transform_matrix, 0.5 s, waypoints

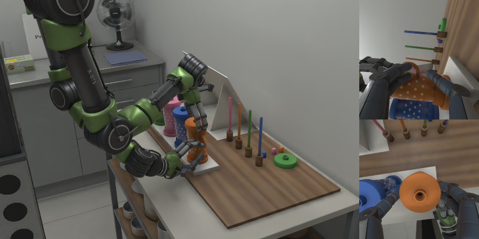R 507 -3 1079, 16 -1 -99, -6 -100 0, 74, tips 0 -45 145, 12 46 147, -12 46 147. L 490 -60 997, 98 17 14, 14 2 -99, 30, tips 0 24 146, 12 -23 147, -12 -23 147. Base. Camera -38 -1155 1698, 35 83 -43, 91 -40 -4
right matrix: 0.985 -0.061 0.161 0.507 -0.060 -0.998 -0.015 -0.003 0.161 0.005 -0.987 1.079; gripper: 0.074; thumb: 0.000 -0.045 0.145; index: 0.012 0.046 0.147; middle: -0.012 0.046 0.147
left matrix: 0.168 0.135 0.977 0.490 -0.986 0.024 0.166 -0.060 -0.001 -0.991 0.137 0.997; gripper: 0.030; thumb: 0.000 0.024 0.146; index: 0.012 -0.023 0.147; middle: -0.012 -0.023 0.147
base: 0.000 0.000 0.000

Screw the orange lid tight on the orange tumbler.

right matrix: 0.686 -0.717 0.122 0.508 -0.707 -0.697 -0.122 -0.001 0.173 -0.003 -0.985 1.080; gripper: 0.076; thumb: 0.000 -0.046 0.145; index: 0.012 0.047 0.147; middle: -0.012 0.048 0.147
left matrix: 0.170 0.135 0.976 0.490 -0.985 0.025 0.168 -0.060 -0.002 -0.991 0.137 0.997
